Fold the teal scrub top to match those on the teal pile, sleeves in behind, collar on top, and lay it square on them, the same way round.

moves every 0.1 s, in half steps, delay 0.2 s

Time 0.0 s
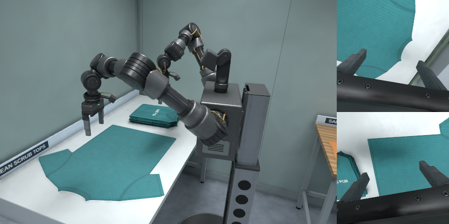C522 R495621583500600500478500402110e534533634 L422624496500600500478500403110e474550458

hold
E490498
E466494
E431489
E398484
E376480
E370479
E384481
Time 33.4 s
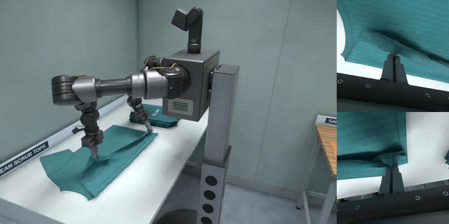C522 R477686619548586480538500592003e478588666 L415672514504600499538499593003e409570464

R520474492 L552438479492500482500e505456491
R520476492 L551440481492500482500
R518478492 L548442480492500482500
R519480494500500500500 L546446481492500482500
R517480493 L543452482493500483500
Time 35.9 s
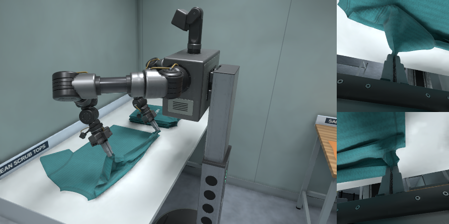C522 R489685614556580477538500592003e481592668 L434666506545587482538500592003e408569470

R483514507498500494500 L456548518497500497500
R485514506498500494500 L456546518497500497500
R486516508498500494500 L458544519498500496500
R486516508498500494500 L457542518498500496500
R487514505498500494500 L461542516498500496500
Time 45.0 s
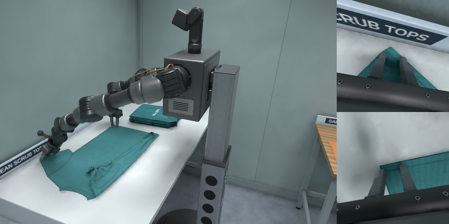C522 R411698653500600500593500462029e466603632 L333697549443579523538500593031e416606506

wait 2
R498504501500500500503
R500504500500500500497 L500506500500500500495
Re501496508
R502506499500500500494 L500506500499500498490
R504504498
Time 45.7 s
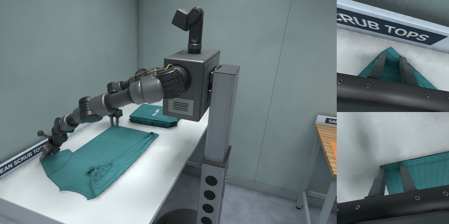C522 R411698653500600500593500462028e466603632 L333697549443578524538500592031e416606506

R506504498500500500494 L502506499499500498495
R506506498
R506506498500500500494 L501506497500500500493
R508506499
R508506499500500500495 L501506497499500498495
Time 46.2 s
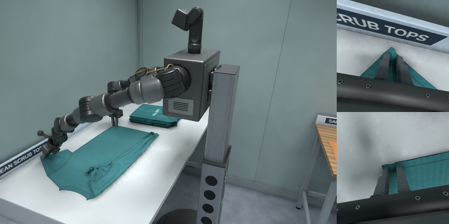C522 R412698652500600500593500462016e466601634 L333697549443579524538500592017e416606506

R509506496500500500495 L500506500499500498495
R507506497 L500506500
R506506498499500498500
hold
hold
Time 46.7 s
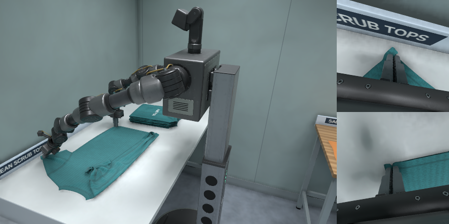C522 R413698652499600500592501462004e467600640 L333697549443578524538500592004e416606506

hold
hold
hold
R506500500500500500500 L510494494
R508490499501500502500 L520480490
R510486498502500504500 L525468487
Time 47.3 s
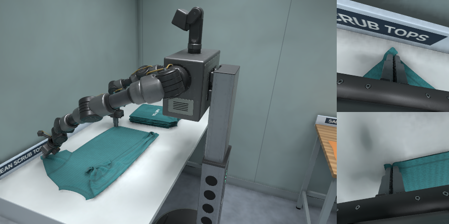C522 R414698652500600500592500462004e467600640 L333697549443578524538500592004e416606506

R509486496502500506500 L530466490501500502500
R511488495502500506500 L533466486
R509488496502500506500 L537466485501500502500
R509488496502500506500 L537464485501500502500
R511490495503500507500 L539464484501500502500e490458454
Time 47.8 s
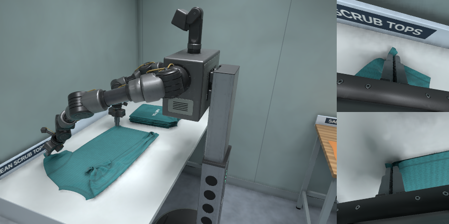C522 R416695651496600502592504462004e471596652 L340689546442578524538500592004e411596493

R511488495501500508500 L541462483501500502500
R514488497501500508500 L543460482501500502500
R514488497503500507500 L544458482501500502500
R514488492503500507500 L544456482501500502500
R512486493503500507500 L548456480501500502500
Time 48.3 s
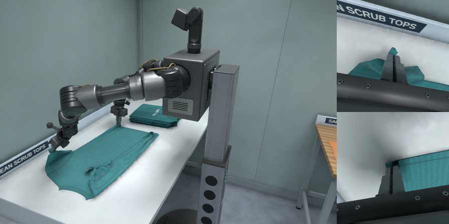C522 R419693650490599504592511462004e476594661 L350680542440577524538500592004e408586481

R515486494503500507500 L548454480501500502500
R516486496503500507500 L550454479503500501500
R517486495503500507500 L550452479502500504500e504466457
R515486494504500509500 L552452479e507468465
R515486494504500509500 L552452479501500502500e507468465
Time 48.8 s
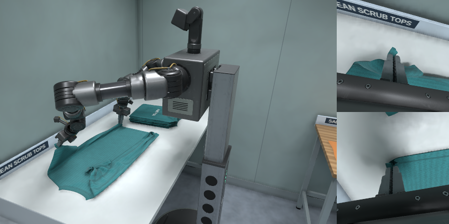C522 R422689648484598507591518462004e481592668 L362669537439575525538500593004e409578469

R514486492504500509500 L552450479501500502500e508468466
R517486493503500507500 L552458479501500502500e507474469
R514492492503500507500 L548484480501500502500e505492474
R513504495503500507500 L543518482501500502500e506516482
R511512495503500507500 L538540482
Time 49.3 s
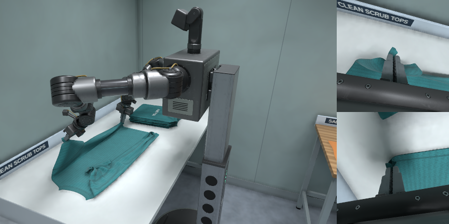C522 R426686647476597510589526463004e485591673 L375657532437573526538500592004e411570460

R509510496503500507500 L537542485501500502500e511544478
R511510495503500507500 L539542484e516554470
R512510497503500507500 L540538481501500502500
R512508497503500507500 L539536484
R509508496503500507500 L540538486501500502500
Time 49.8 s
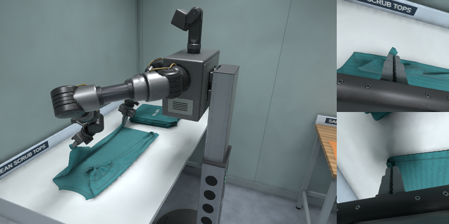C522 R428688645470595513587532464003e488593675 L384666528436572526538500592004e413578454

R509510496503500507500 L536538487501500502500e520546475
R511510495503500507500 L535536486e528554467
R511508495503500507500 L535534486501500502500e529556466
R509506496502500506500 L535532486e529552471
R507508497502498506500 L533530486503500503500
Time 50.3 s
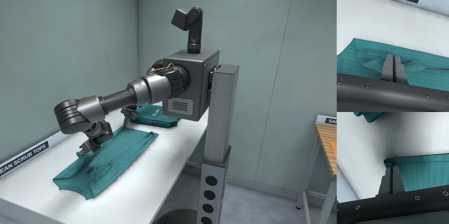C522 R431690645464592515585539465003e491595676 L394675524435572526538500593004e418589448

R507508497502500506500 L530528488e524544486
R509508496502500506500 L528528489e525546487
R507506497502500506500 L526526489e530552488
R507506497502500506500 L523524488501500502500e528546489
R507506497 L522524491e523542497
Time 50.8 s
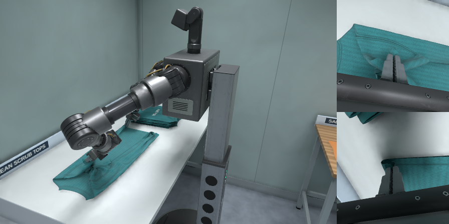C522 R433692644460590517583543466003e493597677 L402683521435571527538500593004e424601443

R506506498502500504500 L520522492
R504504498502500504500 L517518495501502502500
R504502498 L511510495
R502500499
hold
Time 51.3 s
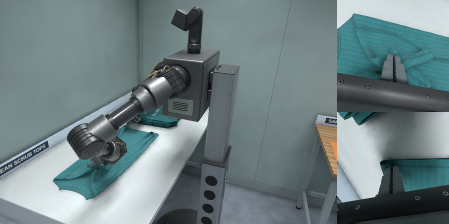C522 R434693643457588518582547466003e494599678 L407688519434570528538500592004e429609442

hold
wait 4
R504500498 L504500498
R507500497 L507502497e511512495
R513500495 L513502495e517518493
R515500494 L515502494e518520492
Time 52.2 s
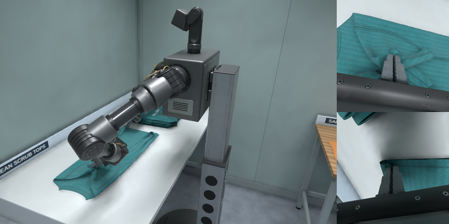C522 R435693643457588518582547466003e494599678 L407688518434570528538500592004e429610442

R517500493 L515502494
R515500494 L516502491
R513502495 L516502491
R513502495 L515502494
R511500495 L513502495
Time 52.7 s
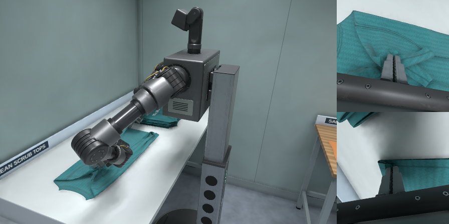C522 R438693642457588518582547466003e496600678 L410689517434570528539500592004e433614441

R510500498 L511502495
R506500498
hold
hold
hold
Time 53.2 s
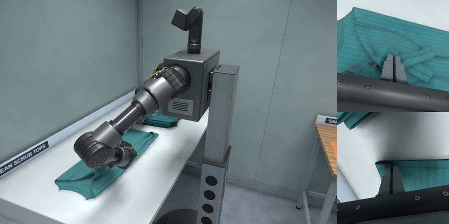C522 R440694641457588518582547466003e496601679 L413689516434570528539500592004e435616440

hold
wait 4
R500500500500500500527 L502500499500498500526
hold
L503500501500500500500
L500500500
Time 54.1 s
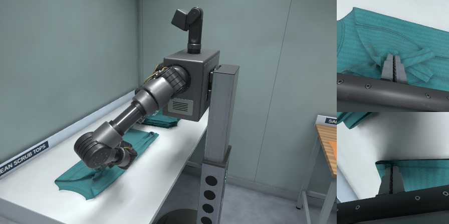C522 R440694641457588518582547466003e496601679 L413689516434570527538500593004e435617441

hold
hold
R506494498500500500510 L500492500500500500511
R513486495499500498500 L504482500499500498500
R520476492498500496500 L507472501498500496500
